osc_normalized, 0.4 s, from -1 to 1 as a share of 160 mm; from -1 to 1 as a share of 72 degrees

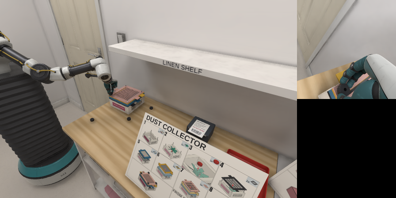R 476 -539 118, 0 0 -100, 69 72 0, 17, tips 15 32 124, 23 64 125, 6 65 125, -10 43 56, -22 42 51. Base. Camera 81 -1375 647, 56 62 -55, 74 -67 -1

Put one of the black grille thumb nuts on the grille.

[0.000, -0.003, -0.001, 0.000, 0.000, -0.111, 0.97, 0.008, 0.053, -0.028, 0.000, -0.023, -0.008, 0.003, -0.024, -0.011, 0.000, 0.000, 0.000, 0.000, 0.000, 0.000, 0.000, 0.000, 0.000]
